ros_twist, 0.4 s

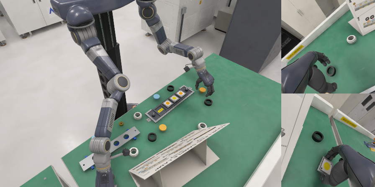R 600 -491 22, 0 -1 -100, 84 -55 1, 52, tips 15 14 125, 24 81 125, 7 81 125, -10 40 67, -21 39 60. L 540 242 101, 0 0 -100, -100 1 0, 61, tips 15 -9 124, 24 -85 125, 6 -85 126, -10 -40 66, -21 -40 59. Base. Camera 891 -544 906, -53 45 -72, 67 75 -3

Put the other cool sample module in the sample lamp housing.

right_twist: {linear: {x: 0.000, y: 0.000, z: 0.000}, angular: {x: 0.00, y: 0.00, z: 0.00}}
right_gripper: {position: 0.030}
right_thumb: {thumb_x: 0.002, thumb_y: 0.049, thumb_z: -0.012}
right_index: {index_x: -0.002, index_y: -0.022, index_z: -0.005}
right_middle: {middle_x: -0.002, middle_y: -0.022, middle_z: -0.007}
right_ring: {ring_x: 0.000, ring_y: 0.000, ring_z: -0.010}
right_little: {little_x: -0.001, little_y: 0.000, little_z: -0.007}
left_twist: {linear: {x: 0.000, y: 0.000, z: 0.000}, angular: {x: 0.00, y: 0.00, z: 0.00}}
left_gripper: {position: 0.061}
left_thumb: {thumb_x: 0.000, thumb_y: 0.000, thumb_z: 0.000}
left_index: {index_x: 0.000, index_y: 0.000, index_z: 0.000}
left_middle: {middle_x: 0.000, middle_y: 0.000, middle_z: 0.000}
left_ring: {ring_x: 0.000, ring_y: 0.000, ring_z: 0.000}
left_little: {little_x: 0.000, little_y: 0.000, little_z: 0.000}
cmd_vel: {linear: {x: 0.000, y: 0.000}, angular: {z: 0.000}}
